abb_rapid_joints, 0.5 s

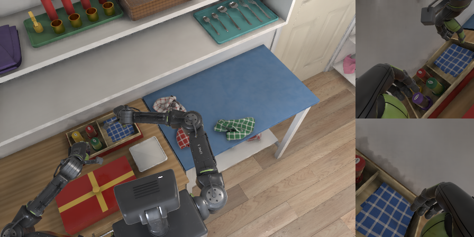R joints 96 17 -100 74 61 -60 63, 648 -39 944, 7 1 -100, 99 8 7, 45, tips 15 17 124, 21 77 125, 4 77 125, -12 78 122, -28 79 109. L joints 83 54 -67 124 59 -78 54, 486 161 1033, 17 -5 -98, -95 24 -18, 45, tips 15 -17 124, 21 -76 125, 4 -77 125, -13 -78 122, -28 -79 110. Torso joints 376. Base. Camera -220 8 2206, 50 -21 -84, -43 -90 -4
T_ROB_R: MoveAbsJ [95.9,17.1,-100.2,73.7,61.4,-60.1,63.0], vmax, fine, tool0;
T_ROB_R: g_MoveTo 45.0;
T_ROB_R: Set_thumb [15.1,16.7,124.2];
T_ROB_R: Set_index [20.9,76.7,125.5];
T_ROB_R: Set_middle [3.8,76.6,125.2];
T_ROB_R: Set_ring [-12.3,77.6,121.7];
T_ROB_R: Set_little [-27.9,79.2,109.1];
T_ROB_L: MoveAbsJ [83.5,54.3,-66.8,124.1,58.8,-78.2,53.8], vmax, fine, tool0;
T_ROB_L: g_MoveTo 44.8;
T_ROB_L: Set_thumb [14.8,-16.8,124.2];
T_ROB_L: Set_index [20.8,-76.4,125.2];
T_ROB_L: Set_middle [4.2,-76.6,125.3];
T_ROB_L: Set_ring [-12.5,-77.5,121.8];
T_ROB_L: Set_little [-27.5,-79.2,109.6];
Set_torso [376.3];
Set_base [0.0,0.0,0.0];

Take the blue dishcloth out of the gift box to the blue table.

T_ROB_R: MoveAbsJ [95.3,18.9,-99.6,74.5,62.4,-57.8,59.6], vmax, fine, tool0;
T_ROB_R: g_MoveTo 33.2;
T_ROB_R: Set_thumb [15.1,23.1,124.3];
T_ROB_R: Set_index [20.9,70.1,125.5];
T_ROB_R: Set_middle [3.8,70.0,125.2];
T_ROB_R: Set_ring [-12.2,71.0,121.8];
T_ROB_R: Set_little [-27.9,72.4,109.1];
T_ROB_L: MoveAbsJ [82.3,50.7,-68.0,120.6,57.3,-77.0,52.7], vmax, fine, tool0;
T_ROB_L: g_MoveTo 33.3;
T_ROB_L: Set_thumb [14.9,-23.2,124.2];
T_ROB_L: Set_index [20.8,-70.2,125.2];
T_ROB_L: Set_middle [4.2,-70.0,125.3];
T_ROB_L: Set_ring [-12.5,-70.9,121.8];
T_ROB_L: Set_little [-27.5,-75.2,109.6];
